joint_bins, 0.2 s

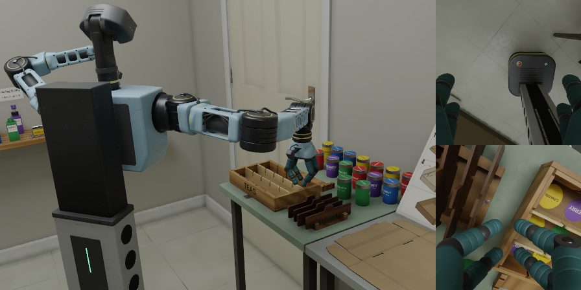R joints 93 119 -99 115 -94 85 101, 264 -536 94, 0 0 -100, 25 97 0, 12, tips 19 -14 131, 19 14 131, -19 14 131, -19 -14 131. L joints 139 63 -111 125 -59 98 -30, 346 222 293, 0 0 -100, 0 -100 0, 112, tips 19 66 131, 19 -66 131, -19 -66 131, -19 66 131. Torso joints 666. Base. Camera -1005 -790 649, 87 37 -31, 37 -93 -7

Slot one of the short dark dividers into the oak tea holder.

126 137 129 124 129 126 144 28 128 128 128 128 128 128 128 128 128 128 128 128 128 128 128 128 128 128 128 255 128 128 128 128 128 128 128 128 128 128 128 128 128 128 128 128
